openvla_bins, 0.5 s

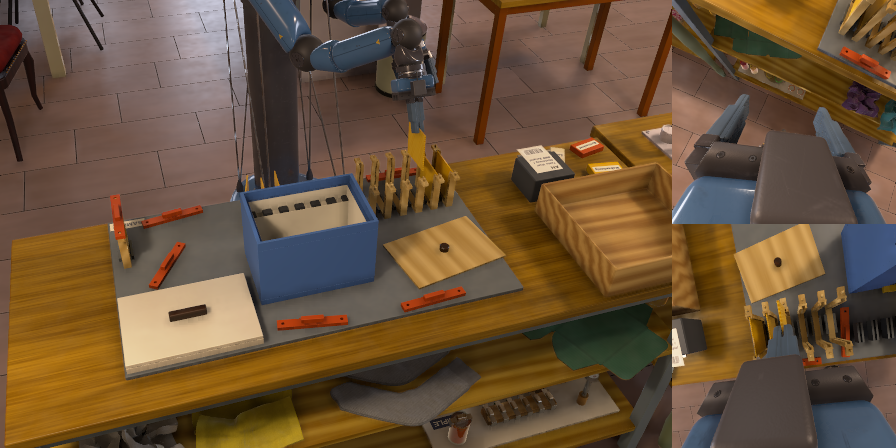R 200 -235 1772, 14 97 19, -95 18 -24, 2. L 244 -407 2112, 33 94 9, -85 33 -42, 94. Base. Camera 1200, 2 -76 -65

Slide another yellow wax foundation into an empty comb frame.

128 135 136 126 129 129 8 128 128 128 128 128 128 255 128 128 128
